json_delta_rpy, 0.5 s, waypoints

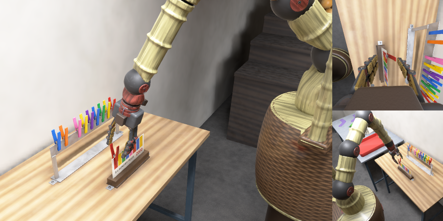R 544 436 164, 30 7 -95, 93 21 30, 64. Camera -226 1058 819, 59 -66 -46, -74 -67 3

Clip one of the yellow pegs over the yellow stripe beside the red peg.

{"arm": {"position": {"x": 14.0, "y": -2.6, "z": 47.6}}}
